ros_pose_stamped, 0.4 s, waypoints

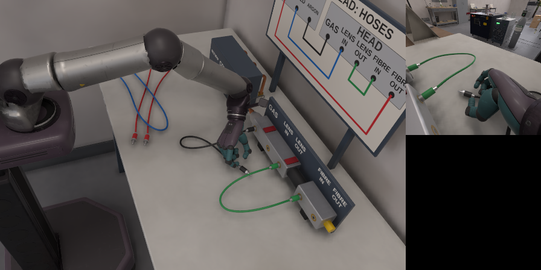R 616 -202 26, 25 -51 -82, -89 -45 0, 14, tips 17 26 106, 17 68 107, 6 43 74, -10 40 66, -21 39 59. Base. Camera 190 -749 874, 31 60 -74, 93 -36 9
pose: {position: {x: 0.6160, y: -0.2021, z: 0.0259}, orientation: {x: 0.812, y: -0.501, z: 0.253, w: 0.159}}
gripper: {position: 0.0144}
thumb: {thumb_x: 0.0171, thumb_y: 0.0262, thumb_z: 0.1064}
index: {index_x: 0.0172, index_y: 0.0677, index_z: 0.1074}
middle: {middle_x: 0.0064, middle_y: 0.0433, middle_z: 0.0739}
ring: {ring_x: -0.0098, ring_y: 0.0401, ring_z: 0.0660}
little: {little_x: -0.0210, little_y: 0.0392, little_z: 0.0594}
base: {forward: 0.0000, left: 0.0000, turn_left: 0.000}

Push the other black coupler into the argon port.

pose: {position: {x: 0.6193, y: -0.2171, z: -0.0007}, orientation: {x: 0.825, y: -0.501, z: 0.224, w: 0.135}}
thumb: {thumb_x: 0.0166, thumb_y: 0.0261, thumb_z: 0.1059}
index: {index_x: 0.0172, index_y: 0.0676, index_z: 0.1074}
middle: {middle_x: 0.0057, middle_y: 0.0432, middle_z: 0.0738}
ring: {ring_x: -0.0099, ring_y: 0.0401, ring_z: 0.0654}
little: {little_x: -0.0216, little_y: 0.0392, little_z: 0.0595}
base: {forward: -0.0001, left: 0.0001, turn_left: 0.000}
